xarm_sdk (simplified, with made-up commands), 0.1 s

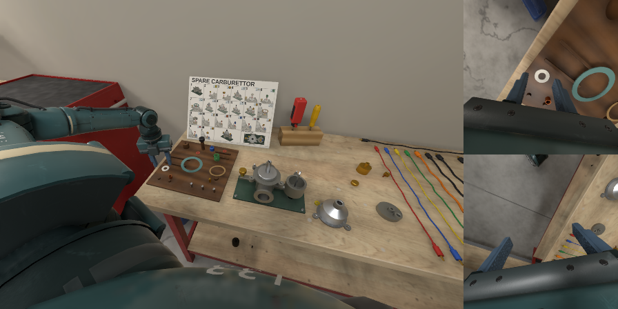R 362 -318 1101, -1 0 -100, 50 87 0, 110. L 320 582 843, 1 0 -100, 73 -68 1, 45. Base. Head 38 42. Camera 96 52 1332, 59 46 -66, 61 -79 0
right.set_servo_cartesian([361.8, -318.4, 1100.6, -179.8, -0.3, 150.2])
right.set_gripper_position(850)
left.set_servo_cartesian([319.5, 582.4, 843.4, 179.5, -0.2, 46.8])
left.set_gripper_position(346)
base.move(0.0, 0.0, 0.0)
head.move(37.9, 41.5)

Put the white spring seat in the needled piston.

right.set_servo_cartesian([361.8, -318.4, 1100.9, -179.8, -0.3, 150.2])
left.set_servo_cartesian([320.2, 581.6, 837.4, 179.5, -0.2, 46.9])
base.move(-0.1, -0.2, 0.0)
